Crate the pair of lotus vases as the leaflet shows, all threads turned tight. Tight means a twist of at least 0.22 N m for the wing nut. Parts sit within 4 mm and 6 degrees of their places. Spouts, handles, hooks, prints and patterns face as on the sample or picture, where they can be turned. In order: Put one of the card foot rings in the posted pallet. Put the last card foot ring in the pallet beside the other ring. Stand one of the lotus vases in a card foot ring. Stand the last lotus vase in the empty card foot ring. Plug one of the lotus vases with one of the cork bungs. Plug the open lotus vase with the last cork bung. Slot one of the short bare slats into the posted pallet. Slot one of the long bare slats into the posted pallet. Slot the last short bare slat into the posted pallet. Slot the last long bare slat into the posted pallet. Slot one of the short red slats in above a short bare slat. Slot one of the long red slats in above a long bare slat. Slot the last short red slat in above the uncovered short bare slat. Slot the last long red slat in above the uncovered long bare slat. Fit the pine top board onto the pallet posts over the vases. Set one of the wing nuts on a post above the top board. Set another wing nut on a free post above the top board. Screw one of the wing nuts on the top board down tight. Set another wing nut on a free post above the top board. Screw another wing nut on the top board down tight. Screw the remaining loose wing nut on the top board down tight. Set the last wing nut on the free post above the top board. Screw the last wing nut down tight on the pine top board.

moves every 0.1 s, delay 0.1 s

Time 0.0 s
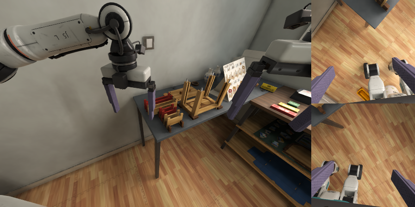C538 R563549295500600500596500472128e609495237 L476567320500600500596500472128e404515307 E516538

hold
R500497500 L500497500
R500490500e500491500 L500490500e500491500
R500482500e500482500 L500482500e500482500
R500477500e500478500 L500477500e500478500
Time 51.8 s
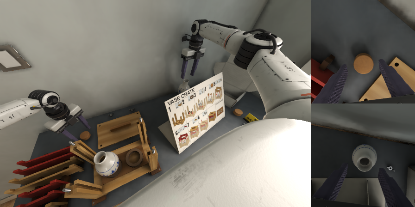C547 R550598403499600499590501543068e569531331 L397632318500600500537500593070e387543246 E470547

R499507501
hold
hold
R499507500 L500508501
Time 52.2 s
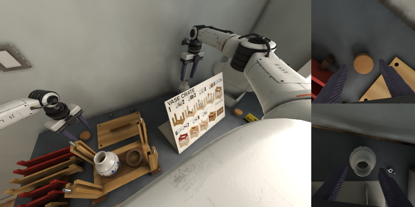C547 R550601403500600500590500543068e569532331 L397632318500600500537500593070e387543246 E470547

R498514500 L501515501
R499517500 L501518500
R499516500 L500515500500500499466
R500514500 L499508500
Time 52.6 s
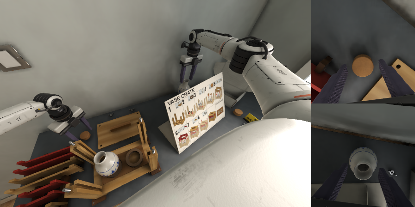C547 R550607403500600500590500543068e569535331 L397638318500600500537500593070e389547247 E470547

R500512500 L500503500500500500500
R500507500
hold
hold
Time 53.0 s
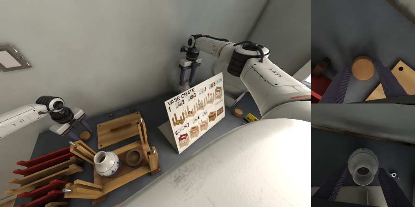C547 R549611403500600500590500543068e568537331 L397639318500600500537500593046e389547247 E470547

R500500500500500500466
hold
hold
hold
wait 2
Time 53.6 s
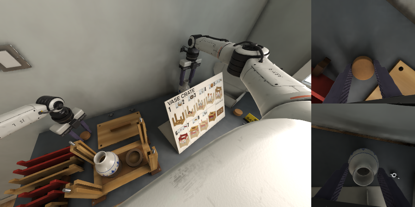C547 R549611403500600500590500543043e568537331 L397639318500600500537500593046e389547247 E470547

hold
hold
R500500500500500500491
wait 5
R500488500e504491500
R499475499e505484498
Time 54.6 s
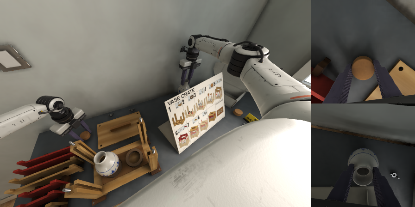C547 R549611403500600500590500543040e569535331 L397639318500600500537500593046e389547247 E470547

R492467492500499500500
R482468484500498500500
R472477475
R464486468500499501500
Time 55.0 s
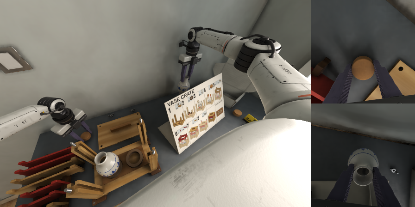C547 R544599398501600500590499544040e575531329 L397641318500600500537500593046e389548248 E470547

R461491465500498501500e510492496
R460491464499498501500
R460491464499499500500
R460490464499498500500
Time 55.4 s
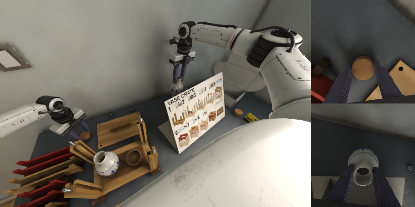C547 R527593383500600501589500546040e578526327 L397639318500600500537500593046e389547247 E470547

R460491464
R460491465500498501500e489493503
R460492465e485492504
R460491464499499500500e482493504
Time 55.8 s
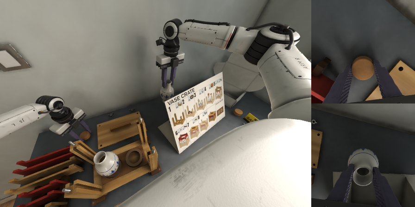C547 R510590368500600501587499549040e573524329 L397639318500600500537500593046e389547247 E470547

R460491464499498500500e477494505
R461491465e476493504
R461491465500498501500e475491503
R460491465
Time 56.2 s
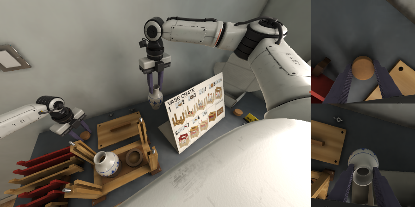C547 R492587352500600500586499550040e562520331 L397639318500600500537500593046e389547247 E470547

R460491465500498500500
R461491464499498500500 L500500500
R461491465
R461491465500498501500e464491496
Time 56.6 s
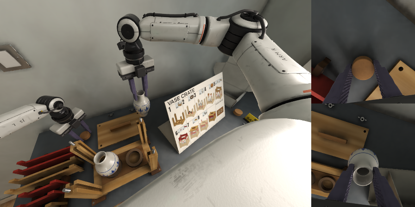C547 R474583337500600500585500553040e547518331 L397639318500600500537500593046e389547247 E470547

R464492462e465490494
R469492458500498500500e468490492
R482493454500498500500
R496494450500498500500
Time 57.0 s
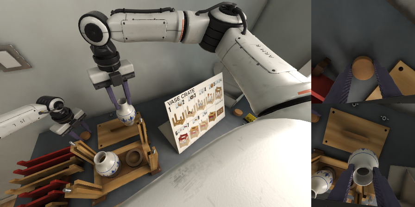C547 R460580319500600501583499555040e533514328 L397639318500600500537500593046e389547247 E470547

R510496450499498501500
R521499452499498500500
R526502455499498500500e507492499
R526508459
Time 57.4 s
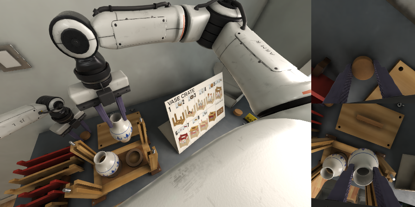C547 R465579297500600501582500558040e534511327 L397639318500600500537500593046e389547247 E470547

R518522473499499499500
R508533488499498499500
R502532497
R500523499
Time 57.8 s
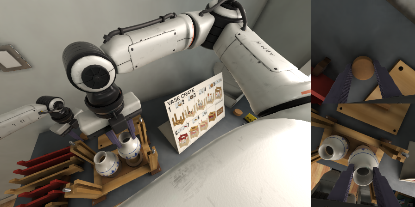C547 R471590287500600500580500559040e533516329 L397639318500600500537500593046e389547247 E470547

R500511500
hold
hold
hold
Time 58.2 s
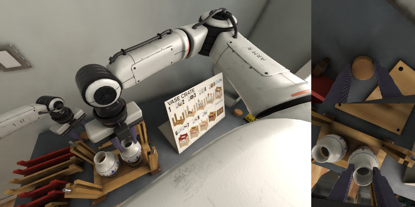C547 R471595287500600500580500560040e533518329 L397639318500600500537500593046e389547247 E470547

R500501500
R499504500
R499506500
R500507500
R500508500
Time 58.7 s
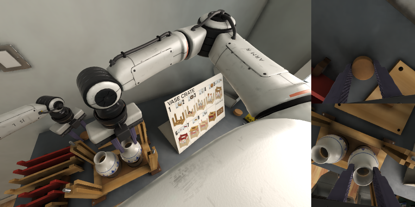C547 R471597288500600500580500560040e533519329 L397639318500600500537500593046e389547247 E470547

R500508500
R500508500
R500507500
R500507500
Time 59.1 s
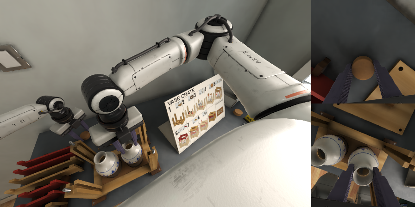C547 R471601288500600500580500559040e532521329 L397639318500600500537500593046e389547247 E470547

R500507500
R500504500
hold
hold
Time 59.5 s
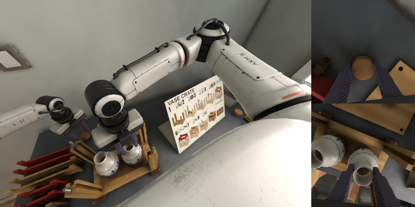C547 R471603288500600500580500559040e532522330 L397639318500600500537500593046e389547247 E470547

R500502499500500500520 L500486500
L500471500
L500458500
R500502500 L500451500
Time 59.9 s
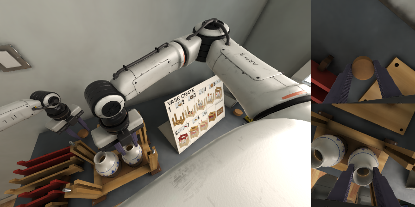C547 R471603287500600500580500559057e531522330 L397628318500600501537500593046e387542246 E470547

L500447500
R500497500 L501446498
R500486500 L506447495
R501474500500500500510e505483498 L512449491
